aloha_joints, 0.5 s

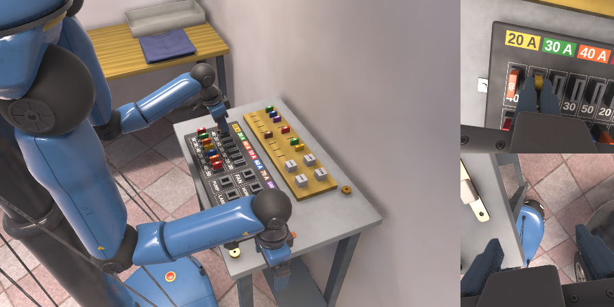R joints 14 -9 117 0 -107 -14, 362 -285 67, 0 0 -100, 0 -100 0, 94. L joints 6 -7 115 1 -95 -6, 429 246 72, 21 0 -98, 0 -100 0, 8. Torso joints 790. Base. Camera 188 -635 806, 20 70 -69, 94 -34 -7
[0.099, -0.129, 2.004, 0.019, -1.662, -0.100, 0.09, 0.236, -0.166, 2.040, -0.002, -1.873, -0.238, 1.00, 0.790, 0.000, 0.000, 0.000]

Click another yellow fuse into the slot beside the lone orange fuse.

[0.100, -0.128, 1.954, 0.019, -1.620, -0.101, 0.00, 0.231, -0.159, 2.035, -0.004, -1.877, -0.233, 1.00, 0.789, 0.000, 0.000, 0.000]
